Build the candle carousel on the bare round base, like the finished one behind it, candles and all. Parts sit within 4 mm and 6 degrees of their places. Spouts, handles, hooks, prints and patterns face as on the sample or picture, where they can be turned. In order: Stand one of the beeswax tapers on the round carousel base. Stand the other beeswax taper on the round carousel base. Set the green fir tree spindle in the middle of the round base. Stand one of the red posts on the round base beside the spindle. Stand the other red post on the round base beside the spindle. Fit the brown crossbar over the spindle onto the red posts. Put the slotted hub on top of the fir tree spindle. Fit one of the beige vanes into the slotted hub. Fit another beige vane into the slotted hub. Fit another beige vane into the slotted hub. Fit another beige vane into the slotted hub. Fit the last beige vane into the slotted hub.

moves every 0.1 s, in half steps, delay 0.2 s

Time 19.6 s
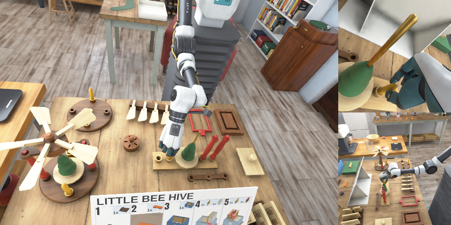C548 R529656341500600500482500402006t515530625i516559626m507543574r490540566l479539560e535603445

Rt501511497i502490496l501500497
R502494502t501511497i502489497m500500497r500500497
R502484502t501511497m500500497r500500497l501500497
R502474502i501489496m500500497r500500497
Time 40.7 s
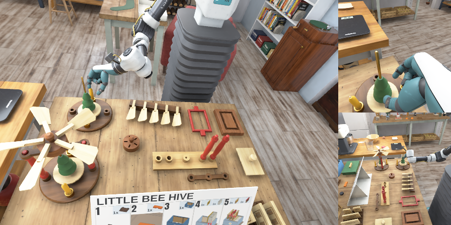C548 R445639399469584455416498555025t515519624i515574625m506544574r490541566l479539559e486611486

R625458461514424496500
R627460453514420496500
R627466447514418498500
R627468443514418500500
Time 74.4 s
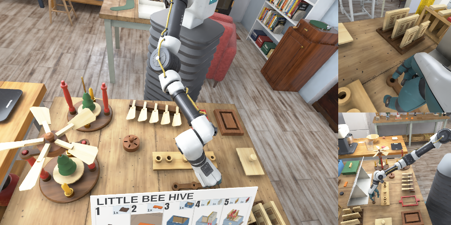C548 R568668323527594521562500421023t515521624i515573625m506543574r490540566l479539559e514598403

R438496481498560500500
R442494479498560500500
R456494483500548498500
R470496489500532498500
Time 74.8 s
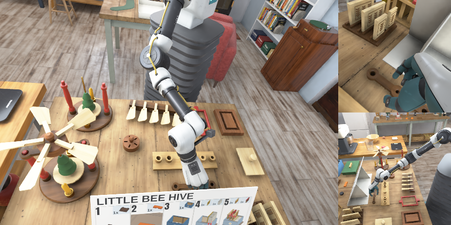C548 R557668319532594510530500405023t515521624i515573625m506543574r490540566l479539559e504600408

R486498496500518500500
hold
hold
hold
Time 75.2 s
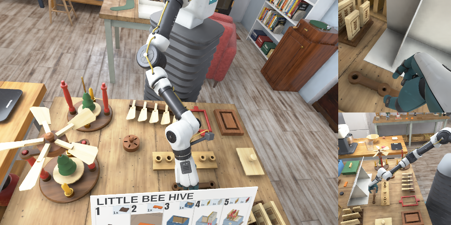C548 R552668316534594503510500400023t515521624i515573625m506543574r490540566l479539559e501601411

R504506502
R508518502500498500500
R514528504
R514528504
R510522504
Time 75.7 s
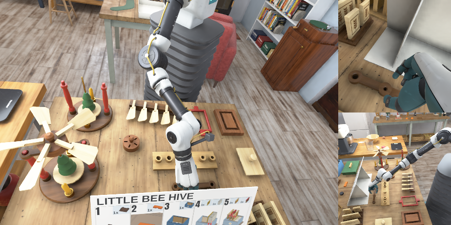C548 R552669316534594503510500400023t515521624i515573625m506543574r490540566l479539559e503602411

R506512502
R504504502
hold
hold
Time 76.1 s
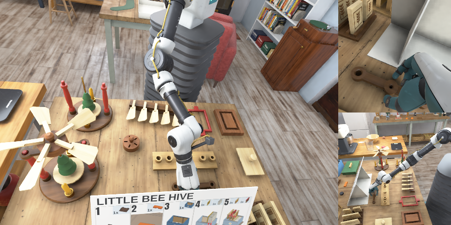C548 R554675316534594504511500401023t515521624i515573625m506543574r490540566l479539559e508604411

hold
Rt500505500i500496500
hold
hold
Rt500504500i500496500
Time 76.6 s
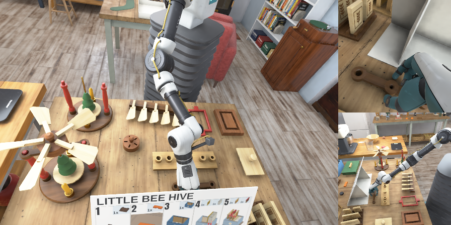C548 R555675316534594504511500401020t515522624i515572625m506543574r490540566l479539559e509604411

Rt500504500
Rt500504500i500496500
Rt500502500i500496500
Rt500505499i500496499m500500499
Rt500510498i501492498m500500497r500500498l500500498
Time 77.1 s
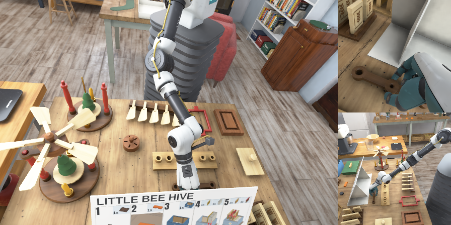C548 R554675316534594504511500401014t516526625i515568625m506543574r490540566l479539559e509604411

Rt501515496i502488497r500500497l501500497
Rt500510497i501492498m500500497r500500497
Rt500505499i500496499m500500497r500500497l501501497
Rm500500497r500500497
Ri500495499m500500497r500500497l500500498
Rm500500497r500501498l500500498
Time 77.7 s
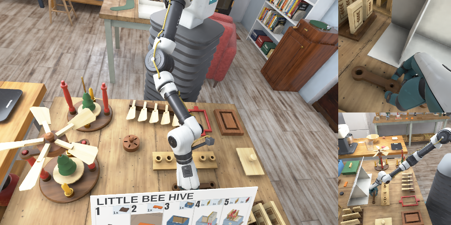C548 R554675316534594504511500401012t516528624i516567625m506543570r490540562l479540556e509604411

R500494504i501494498m500500497r500501498
R502488504500496500500t500506498i501493498l500501498
R504476504500494500500t500508498i501492498m500501498r499501498
R508456504500488500500t500509498m500501498
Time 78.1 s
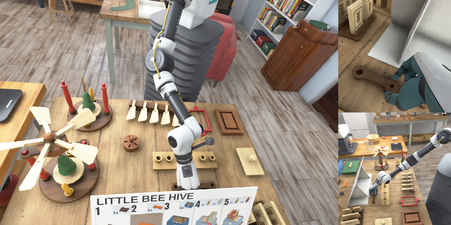C548 R555675316534594504511500401013t516528624i515567625m506544567r490541559l479540554e509604411

R514436508500482500500l500501499
R520416510500474500500r500501499
R524402509502468500500
R528390509502464500500t501510498i501490498m500501499r500501499
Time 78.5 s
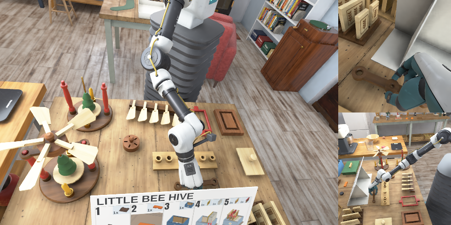C548 R556668317534594506518500402013t515528624i515567625m506545564r490542557l478541552e504602410

R528384509502462500500t501512497i501488497r500501499
R528378509502460500500t501514496i502486496
R526374507502458500500t502515496i503484496
R524368503500456498500t502517495i503483495
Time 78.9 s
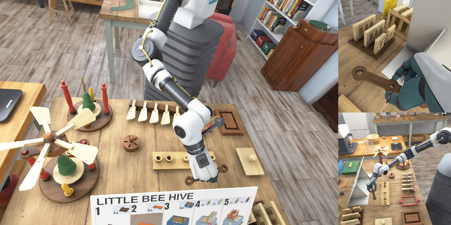C548 R561648319531594515541501409013t515528624i515567625m506545563r490543556l478542551e495591404

R520366498500456498500t502518495i503482495
R516366490500458500500
R510372482500460500500
R506390478500462500500t501515496i501485496l500500499
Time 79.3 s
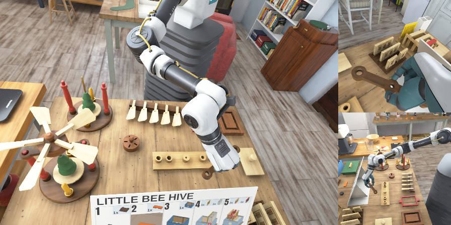C548 R565623320526594523565501424013t515528624i516566625m506545563r490543556l478542551e494578395

R504406478500464498500t501510498i501490498
R502430482500470498500t501508498i501491498
R502450488500478500500i502492498
R500474496500488500500i501492498
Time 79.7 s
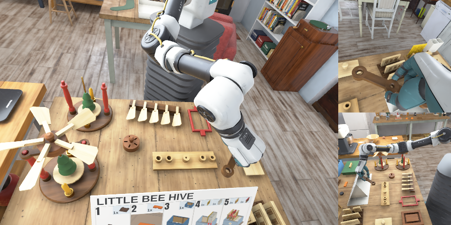C548 R566601315519594529583500444013t515528624i515567625m506545563r490543556l478542551e509572387

R500486502
hold
hold
hold
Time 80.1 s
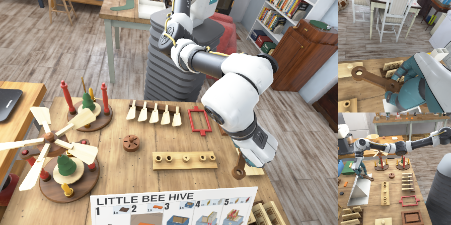C548 R567595313516594531588500453013t515528624i515567625m506545563r490543556l478542550e519567384

hold
hold
R500496506
R500496508
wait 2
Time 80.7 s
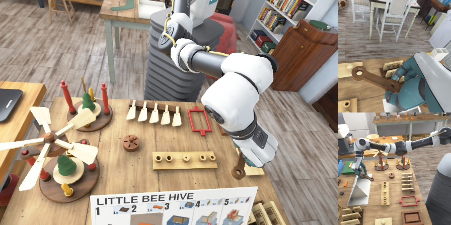C548 R567595313516594531588500453013t515528624i515567625m506545563r490543556l478542550e519567384

R498496504
hold
B500500499
B500502493
B501504483
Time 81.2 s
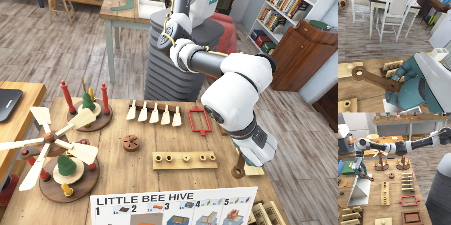C548 R567595313516594531588500453013t515528624i515567625m506545563r490543556l478542550e518567384

B501507472
B501509463
B502512454
B502514446
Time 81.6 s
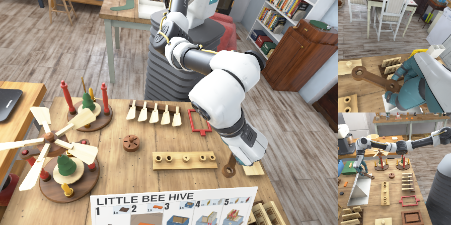C548 R559595313518594530586500449013t515528624i515567625m506545563r490543556l478542550e514567387

B502516438
B503517431
B504518426
B504519422
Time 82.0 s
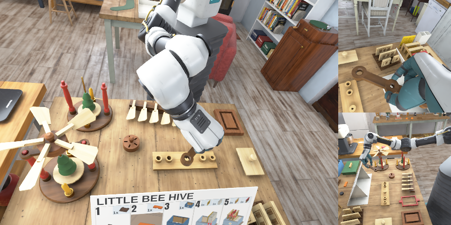C548 R534595318522594527577500436013t515528624i515567625m506545563r490543556l478542550e501568398

B504520420
B504520418
B504520417
B503520419
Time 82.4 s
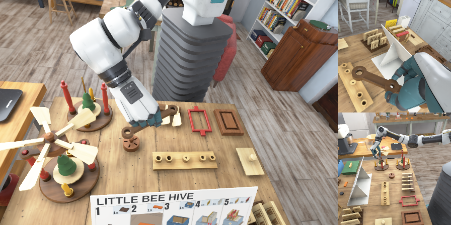C548 R500595332528594521561500421013t515528624i515567625m506545563r490543556l478542550e485567416

B503520421
R504496504500500502500 B503519424
B503517430
B503516435
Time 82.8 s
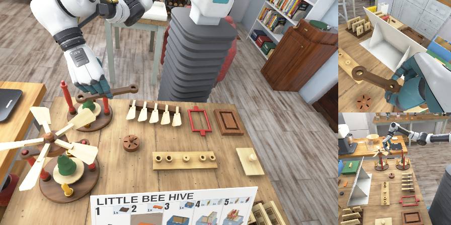C548 R467595354532594514540500408013t515528624i515567625m506545563r490543556l478542550e474567440

B503514443
B502512450
B502510459
B501508469
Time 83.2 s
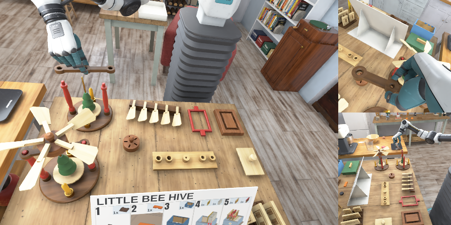C548 R446595378533594508521500402013t515528624i515567625m506545563r490543556l478542550e468568460

B501505479
B500503489
hold
hold
